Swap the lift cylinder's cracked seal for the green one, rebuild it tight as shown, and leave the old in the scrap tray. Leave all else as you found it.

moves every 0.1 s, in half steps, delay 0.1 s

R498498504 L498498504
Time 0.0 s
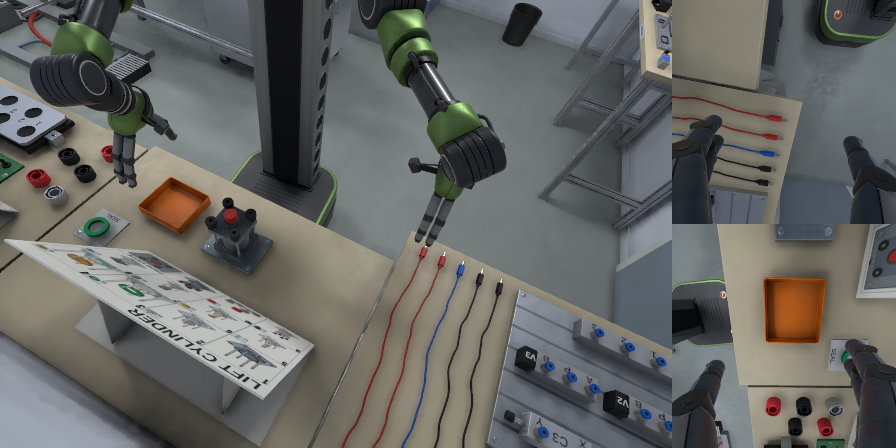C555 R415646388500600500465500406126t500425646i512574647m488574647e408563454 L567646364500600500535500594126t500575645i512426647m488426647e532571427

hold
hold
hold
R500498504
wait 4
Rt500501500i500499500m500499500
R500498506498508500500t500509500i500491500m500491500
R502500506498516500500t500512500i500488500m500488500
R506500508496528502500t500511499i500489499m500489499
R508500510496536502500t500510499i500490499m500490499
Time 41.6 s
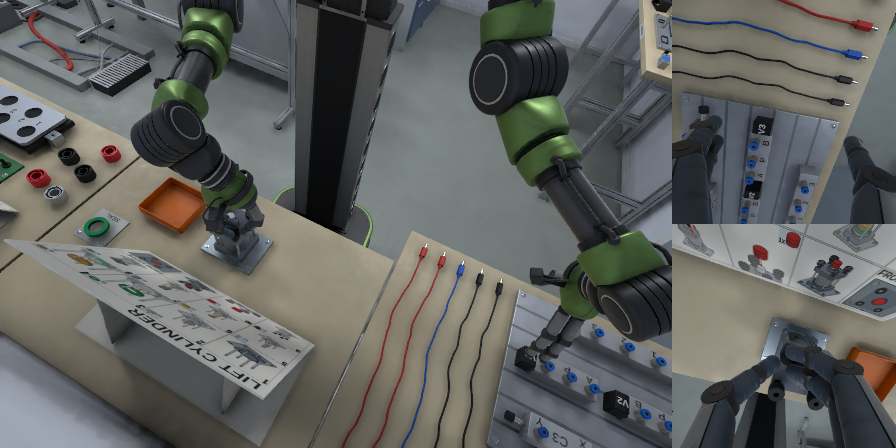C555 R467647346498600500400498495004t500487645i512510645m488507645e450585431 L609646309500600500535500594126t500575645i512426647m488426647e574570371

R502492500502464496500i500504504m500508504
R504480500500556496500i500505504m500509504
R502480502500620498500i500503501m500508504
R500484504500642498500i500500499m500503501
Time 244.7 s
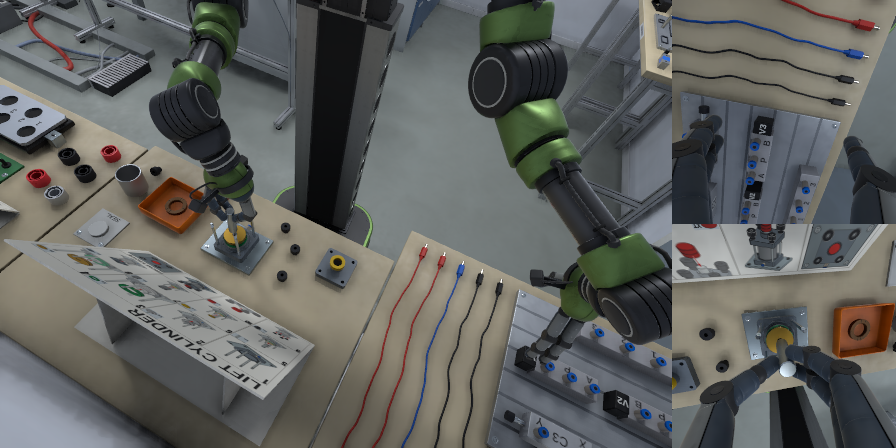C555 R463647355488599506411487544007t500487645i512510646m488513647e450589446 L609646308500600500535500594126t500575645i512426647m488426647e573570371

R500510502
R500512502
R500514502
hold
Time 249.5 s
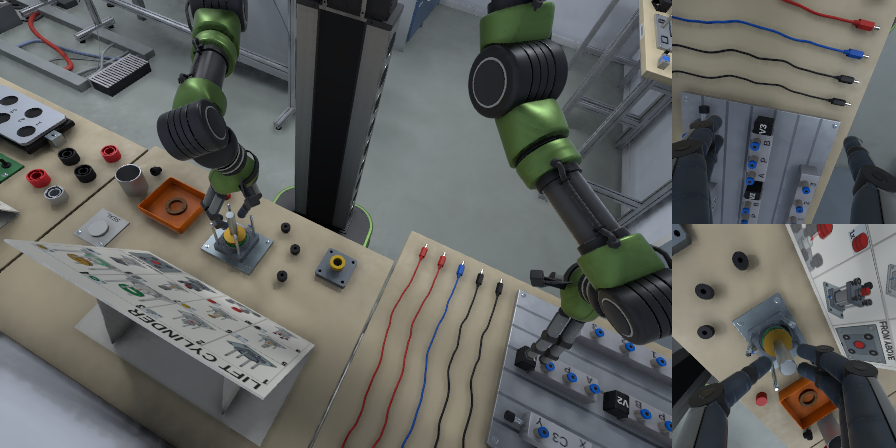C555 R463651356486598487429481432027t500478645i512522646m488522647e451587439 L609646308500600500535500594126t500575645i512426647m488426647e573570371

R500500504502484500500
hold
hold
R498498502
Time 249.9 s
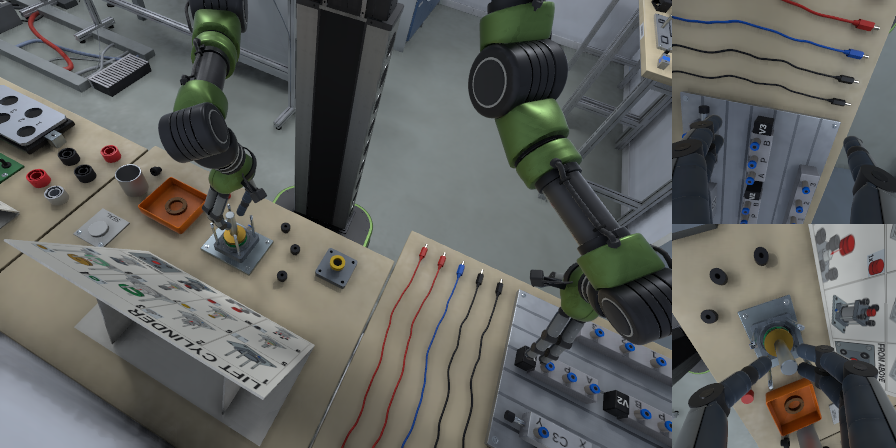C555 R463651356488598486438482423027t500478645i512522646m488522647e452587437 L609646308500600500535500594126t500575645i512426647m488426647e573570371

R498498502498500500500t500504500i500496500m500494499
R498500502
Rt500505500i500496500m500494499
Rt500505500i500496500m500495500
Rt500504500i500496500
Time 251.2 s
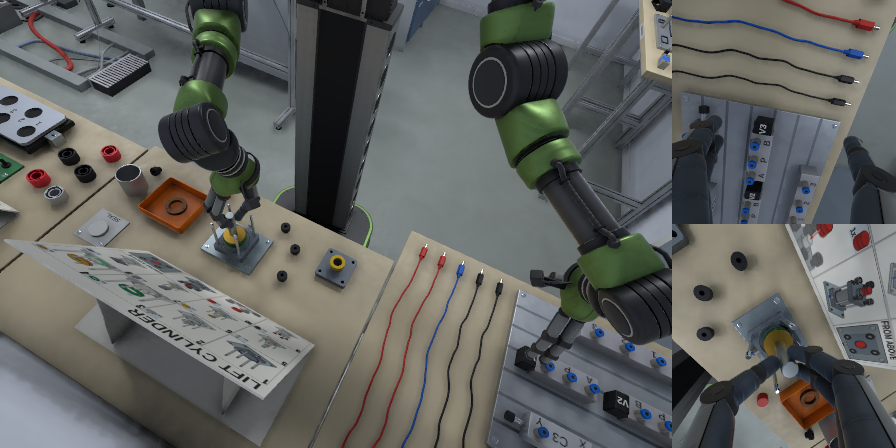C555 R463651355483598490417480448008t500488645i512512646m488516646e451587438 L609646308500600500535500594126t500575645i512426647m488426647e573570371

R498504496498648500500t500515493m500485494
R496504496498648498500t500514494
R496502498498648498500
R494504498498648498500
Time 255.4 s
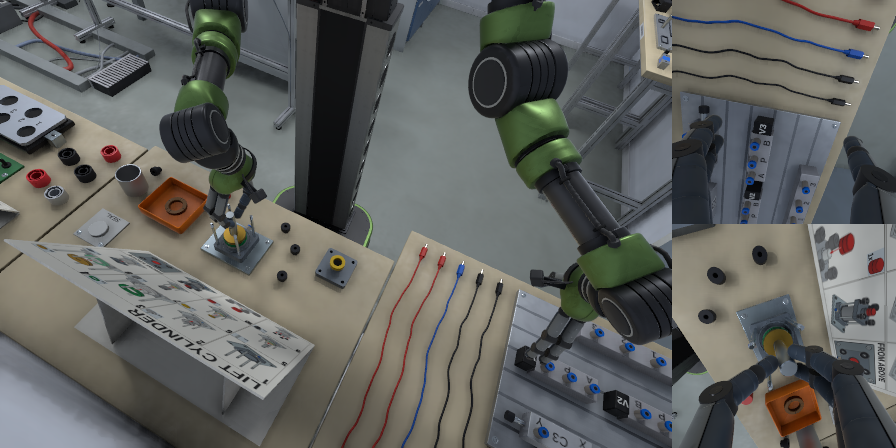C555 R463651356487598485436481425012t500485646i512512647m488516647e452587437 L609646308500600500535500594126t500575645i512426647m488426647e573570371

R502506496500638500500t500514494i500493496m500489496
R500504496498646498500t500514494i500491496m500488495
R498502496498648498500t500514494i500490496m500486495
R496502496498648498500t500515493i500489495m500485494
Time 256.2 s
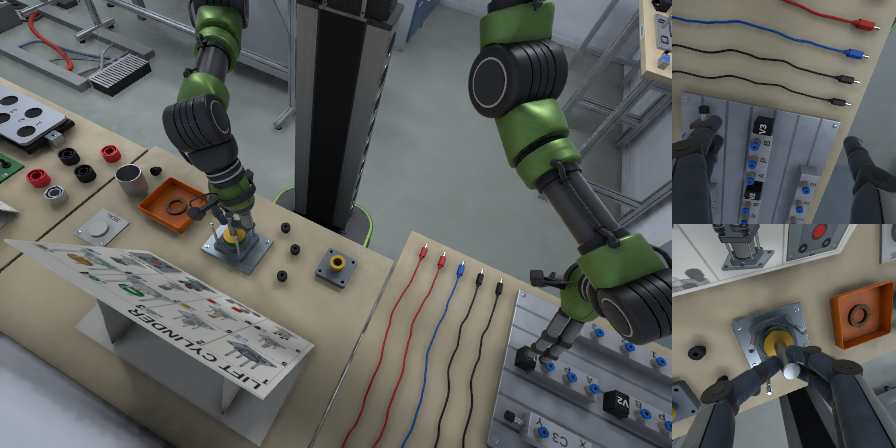C555 R462652354486598515429480567006t500489644i512510645m488514647e451589445 L609646308500600500535500594126t500575645i512426647m488426647e573570371

R498502498496576500500
hold
hold
hold
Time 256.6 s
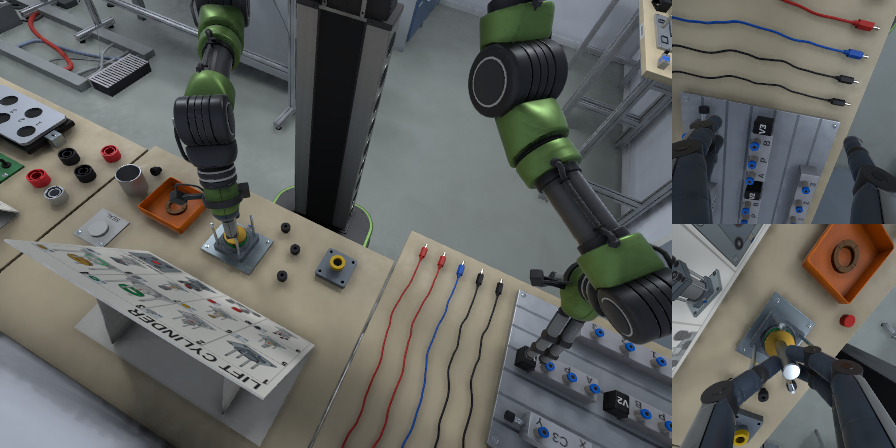C555 R462652354496598519474481595005t500489644i512510645m488514647e451589446 L609646308500600500535500594126t500575645i512426647m488426647e573570371

hold
R498500506t500511495i500492497m500488495
R498496506t500504499i500497499m500496499
R498494506t500499500i500501500m500501500
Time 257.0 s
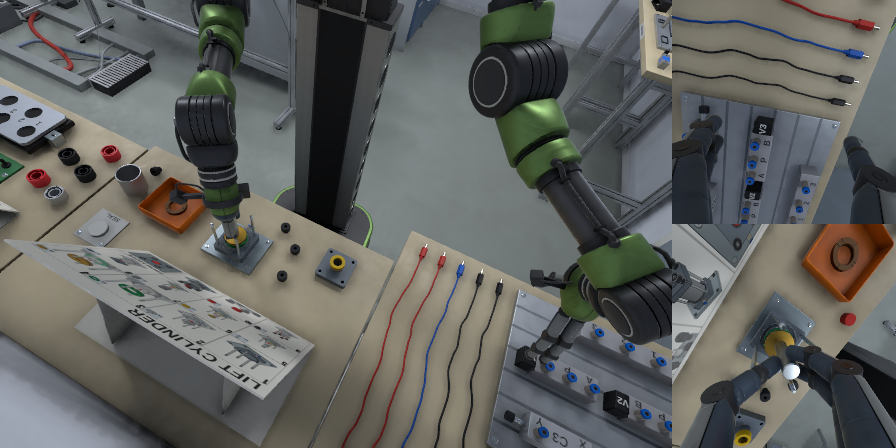C555 R462652354496598518475481595006t500489644i512510645m488514647e451589446 L609646308500600500535500594126t500575645i512426647m488426647e573570371

R498494506500490502500t500498500i500502500m500502500
R500492506500450502500t500497500i500503500m500503500
R504492506500404500500t500497500i500504500m500504500
R504494506500370500500t500492500i500509500m500506499
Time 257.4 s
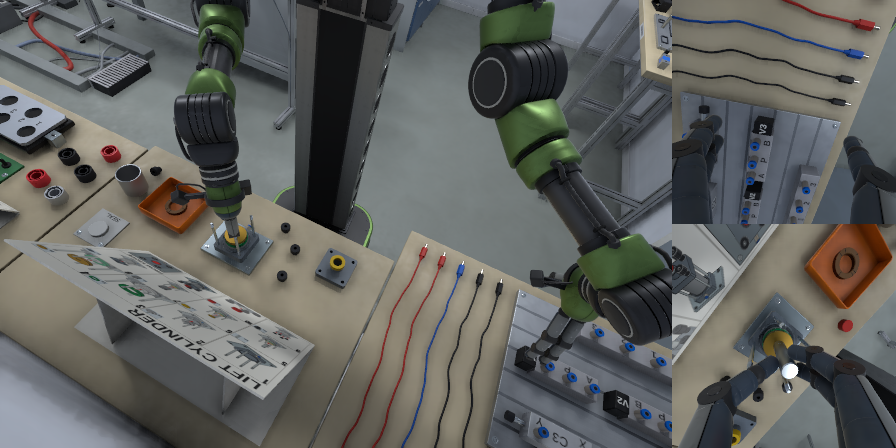C555 R462652354492598518460480590013t500485645i512513646m488517647e451589447 L609646308500600500535500594126t500575645i512426647m488426647e573570371

R504496506500356498500t500491501i500507501m500504500
R504498506500354498500t500494501i500505501m500502500
R502498506500352498500
R500498508500352498500i500502500
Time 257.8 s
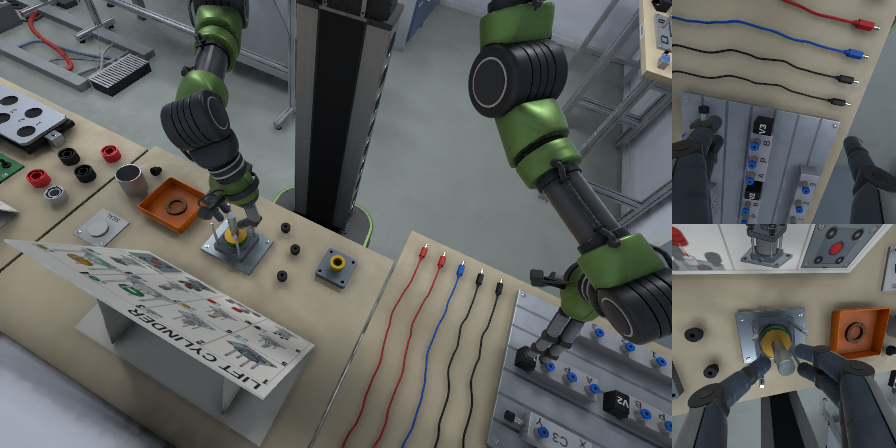C555 R463651355481598506407480531026t500477646i512520646m488522647e451588444 L609646308500600500535500594126t500575645i512426647m488426647e573570371

R498498510500352498500
R498498510500352498500i500501500
R496498508502360498500
R498500508502402500500
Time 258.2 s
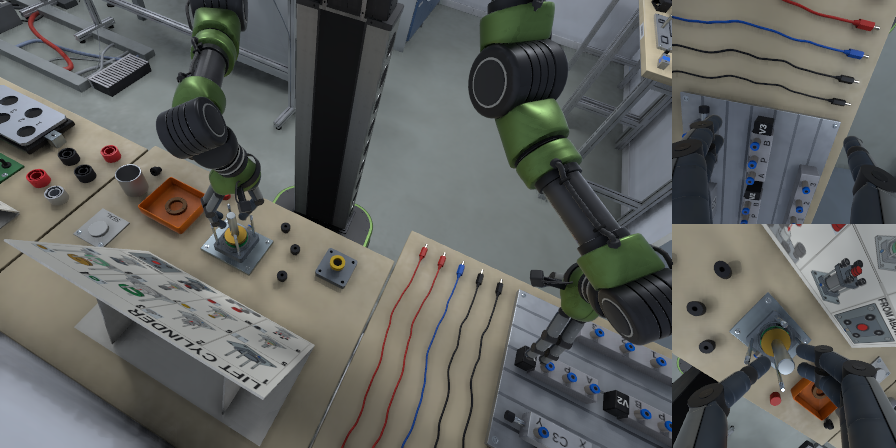C555 R463651356484598489417480448027t500477646i512521646m488521647e451587440 L609646308500600500535500594126t500575645i512426647m488426647e573570371

R500498504502448500500
hold
hold
hold
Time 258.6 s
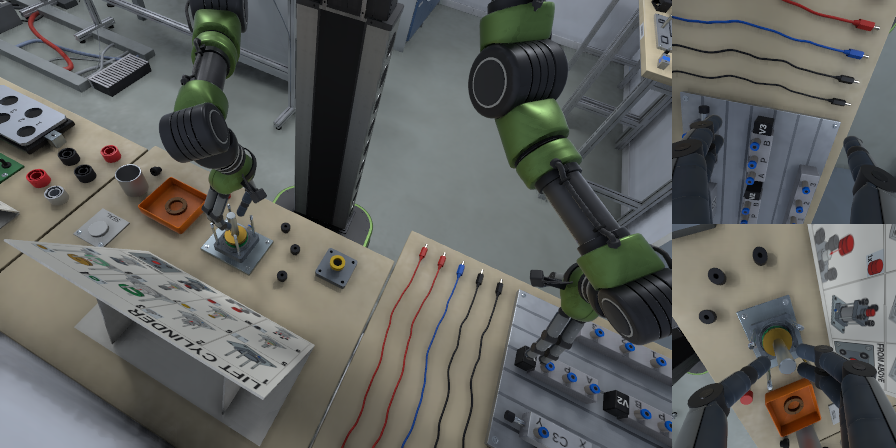C555 R463651356488598485439481423027t500477646i512521646m488521647e452587437 L609646308500600500535500594126t500575645i512426647m488426647e573570371

hold
R500500502t500505500i500496500m500495500
hold
R502502502t500506500i500496500m500495500
R500500502t500505500i500496500m500495500
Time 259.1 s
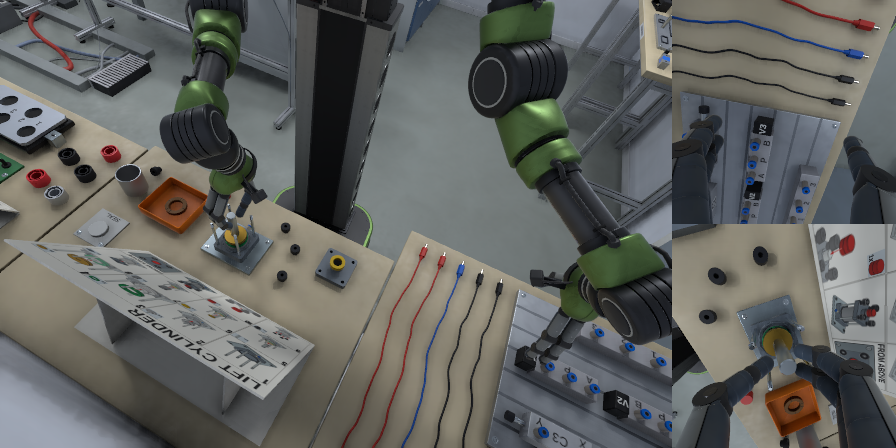C555 R463651356488598485439481423020t500481646i512518646m488518647e452587437 L609646308500600500535500594126t500575645i512426647m488426647e573570371

Rt500505500i500496500m500495500
Rt500506500i500496500m500495500
Rt500506500i500496500m500497500
R500500502500508500500t500500499i500496500m500500499
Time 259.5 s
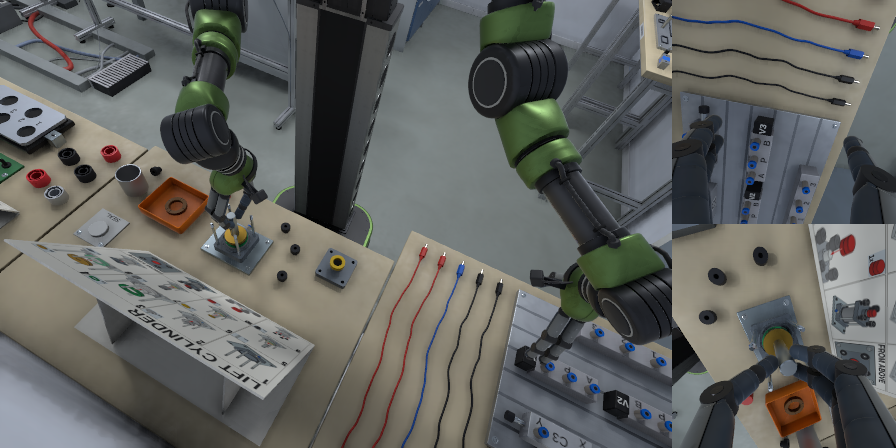C555 R463651356488598485439481423011t500486646i512514646m488514647e452587437 L609646308500600500535500594126t500575645i512426647m488426647e573570371

R500504500500550500500t500503499i500499500m500497499
R502506498498596500500t500509496i500495498m500492497
R502508496498630500500t500516493i500491496m500487495
R500506496500644500500i500491496m500487495
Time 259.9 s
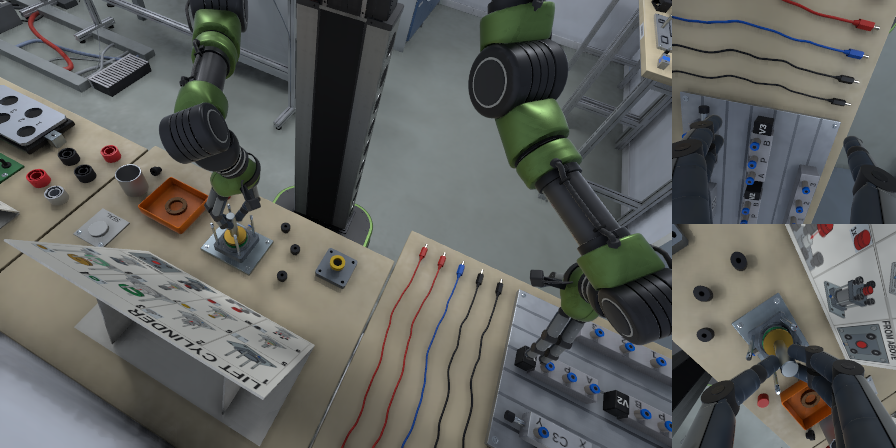C555 R463652356483598490417480448008t500488645i512512646m488513647e452587438 L609646308500600500535500594126t500575645i512426647m488426647e573570371

R498504496500648498500t500515494i500490496m500486495
R496504496498648498500t500516493i500489495m500485494
R494504496498648500500t500517492i500488495m500484494
R492504498498648500500
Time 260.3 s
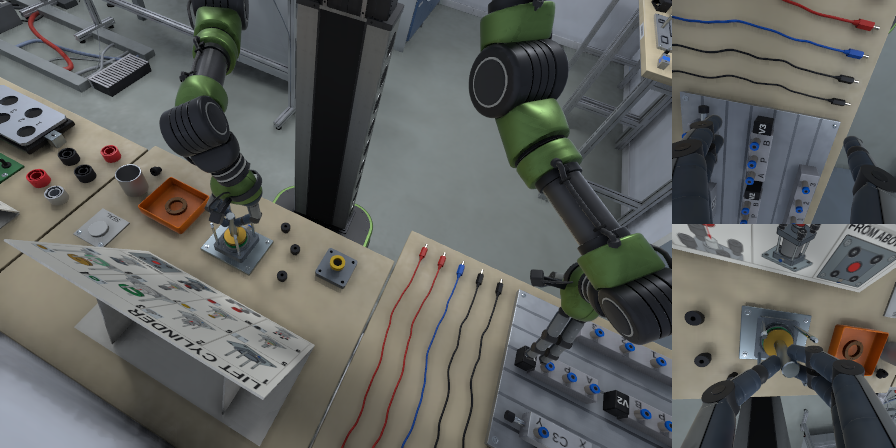C555 R463652355481598507407480531006t500489645i512512646m488513647e451588442 L609646308500600500535500594126t500575645i512426647m488426647e573570371

R490504498498648500500
R490504500496640500500
R492504500496598500500
R494504500498552500500
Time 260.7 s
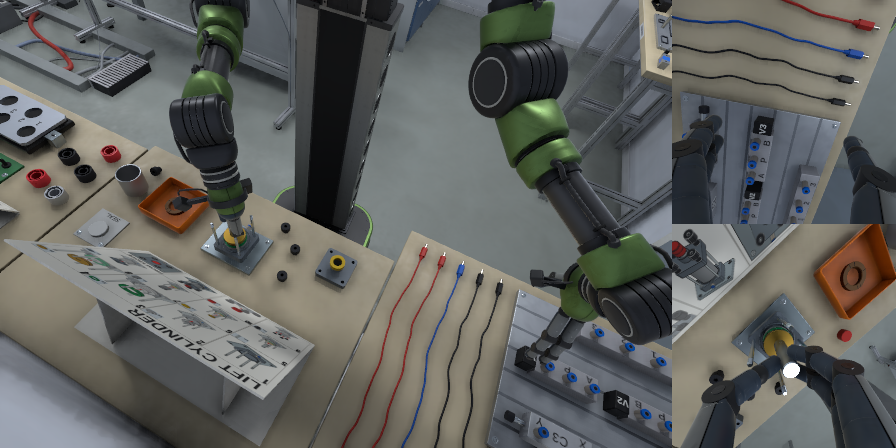C555 R462652354493598518462480590006t500489644i512512646m488513647e451589446 L609646308500600500535500594126t500575645i512426647m488426647e573570371

R496504502
R498504502500504502500
hold
hold
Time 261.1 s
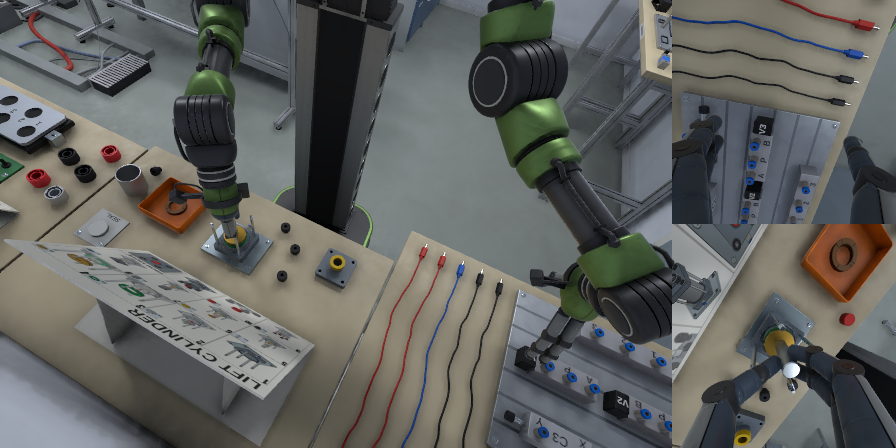C555 R462652354496598519475481595006t500489644i512512646m488513647e451589446 L609646308500600500535500594126t500575645i512426647m488426647e573570371

R498502504t500508497i500494498m500491497
R500498506t500499500i500499500m500499500
R500496506t500498500i500501500m500501500
R500496504500492502500t500498500i500502500m500503500
R500494506500450502500t500497500i500504500m500504500
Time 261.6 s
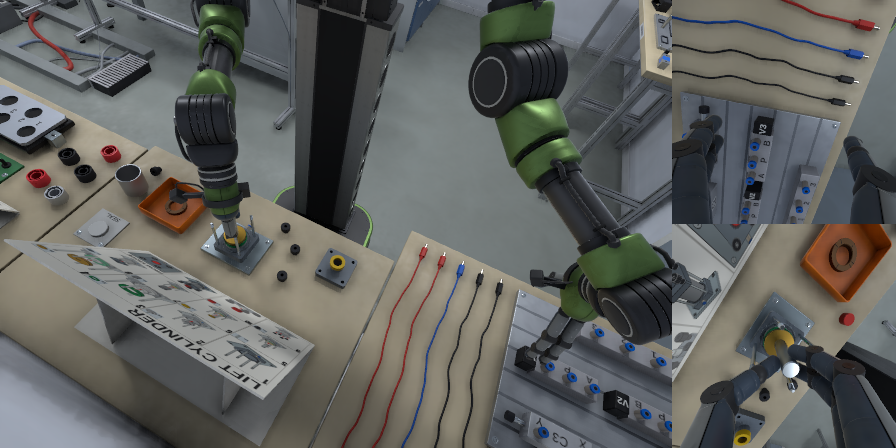C555 R462652354495598519475481595009t500487645i512513646m488514647e451589446 L609646308500600500535500594126t500575645i512426647m488426647e573570371

R504492506500404500500t500492500i500508500m500507499
R504494508500370500500t500490500i500509500
R504496506500356498500t500494500i500505500
R502498508500352498500
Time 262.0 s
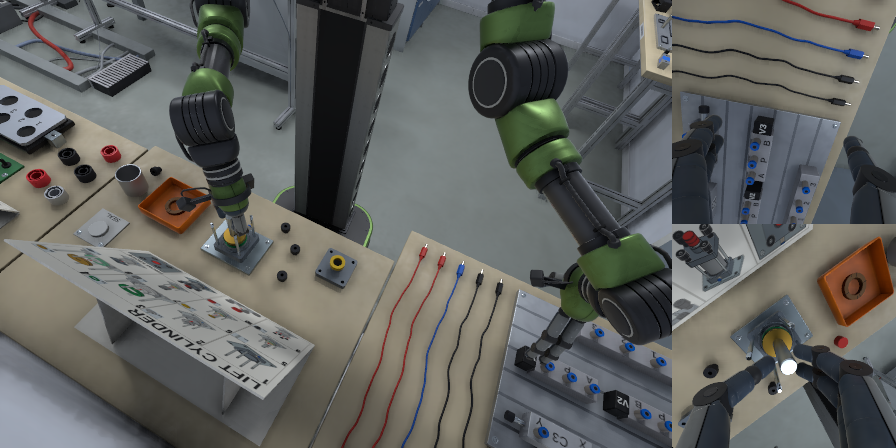C555 R463651355487598515437480575023t500480645i512520646m488520646e451589446 L609646308500600500535500594126t500575645i512426647m488426647e573570371

R502498506500352498500
R500498508500352498500
R500498508500352498500
R498500508500352498500
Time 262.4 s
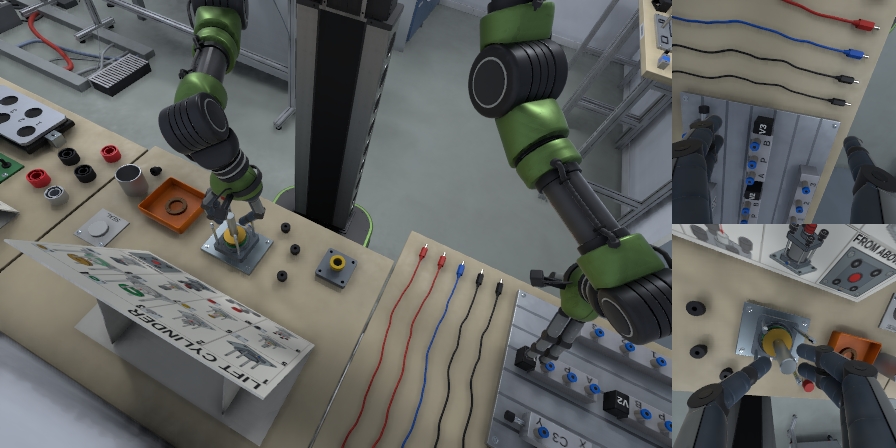C555 R463651355480598500402480499027t500478645i512522646m488522646e451588442 L609646308500600500535500594126t500575645i512426647m488426647e573570371

R496498508502360498500
R498500508502402498500
R498498504502448500500
hold
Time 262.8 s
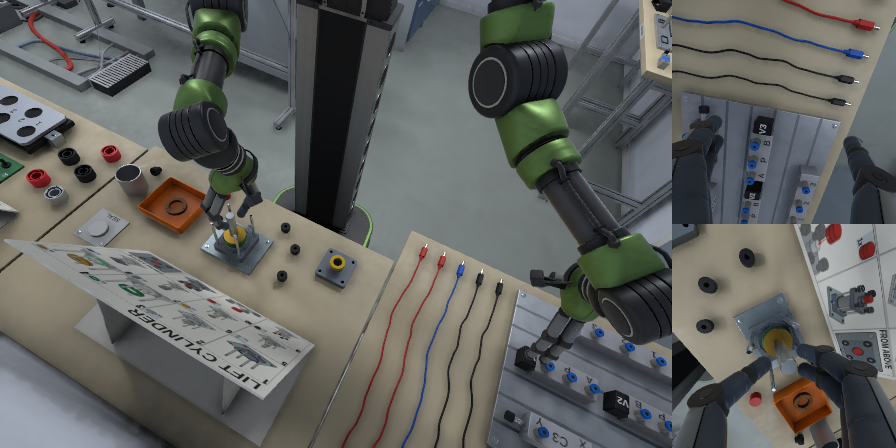C555 R463651356487598485433481429027t500478645i512522646m488522646e452587438 L609646308500600500535500594126t500575645i512426647m488426647e573570371

hold
R500498504
hold
Rt500504500i500496500m500496500
R498500502
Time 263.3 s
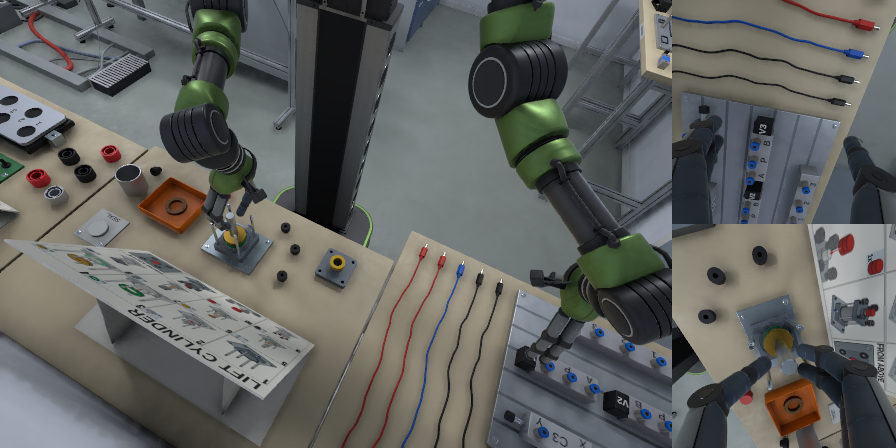C555 R463651356488598485439481423027t500478645i512522646m488522646e452587437 L609646308500600500535500594126t500575645i512426647m488426647e573570371

R498502500i500496500m500496500
Rt500504500i500496500m500496500
Ri500496500m500496500
R500498502t500504500i500496500m500496500
